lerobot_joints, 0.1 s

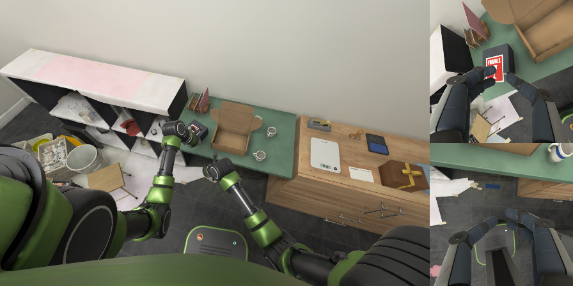R joints -41 -1 95 12 -66 120, 433 41 123, 31 -23 -92, 0 -97 24, 13, tips 0 -14 144, 12 16 145, -12 16 145. L joints 3 4 97 27 -89 34, 606 195 195, 69 2 -72, -51 -70 -50, 17, tips 0 17 144, 12 -17 145, -12 -17 145. Torso joints 794. Base. Camera 100 11 984, 51 8 -86, 15 -99 0
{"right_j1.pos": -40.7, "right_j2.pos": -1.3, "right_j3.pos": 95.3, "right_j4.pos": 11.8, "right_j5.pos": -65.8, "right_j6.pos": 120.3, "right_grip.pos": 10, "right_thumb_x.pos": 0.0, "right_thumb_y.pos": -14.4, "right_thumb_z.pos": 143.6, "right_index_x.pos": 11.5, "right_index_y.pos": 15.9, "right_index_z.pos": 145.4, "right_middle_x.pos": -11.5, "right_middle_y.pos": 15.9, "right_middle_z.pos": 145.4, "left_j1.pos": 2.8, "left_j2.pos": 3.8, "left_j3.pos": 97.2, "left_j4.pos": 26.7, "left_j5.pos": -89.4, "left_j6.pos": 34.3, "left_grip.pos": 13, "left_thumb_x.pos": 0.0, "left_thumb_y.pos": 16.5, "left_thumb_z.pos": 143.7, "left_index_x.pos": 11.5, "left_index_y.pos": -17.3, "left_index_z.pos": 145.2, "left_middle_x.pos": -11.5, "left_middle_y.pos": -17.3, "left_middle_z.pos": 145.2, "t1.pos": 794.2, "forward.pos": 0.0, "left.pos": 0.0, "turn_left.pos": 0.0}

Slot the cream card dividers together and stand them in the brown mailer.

{"right_j1.pos": -42.6, "right_j2.pos": -3.1, "right_j3.pos": 97.7, "right_j4.pos": 10.9, "right_j5.pos": -62.3, "right_j6.pos": 126.2, "right_grip.pos": 16, "right_thumb_x.pos": 0.0, "right_thumb_y.pos": -18.5, "right_thumb_z.pos": 144.9, "right_index_x.pos": 11.5, "right_index_y.pos": 18.7, "right_index_z.pos": 146.2, "right_middle_x.pos": -11.5, "right_middle_y.pos": 18.7, "right_middle_z.pos": 146.2, "left_j1.pos": 2.8, "left_j2.pos": 3.9, "left_j3.pos": 97.1, "left_j4.pos": 26.6, "left_j5.pos": -89.4, "left_j6.pos": 34.2, "left_grip.pos": 11, "left_thumb_x.pos": 0.0, "left_thumb_y.pos": 14.5, "left_thumb_z.pos": 143.7, "left_index_x.pos": 11.5, "left_index_y.pos": -15.3, "left_index_z.pos": 145.2, "left_middle_x.pos": -11.5, "left_middle_y.pos": -15.3, "left_middle_z.pos": 145.2, "t1.pos": 794.2, "forward.pos": 0.0, "left.pos": 0.0, "turn_left.pos": 0.0}
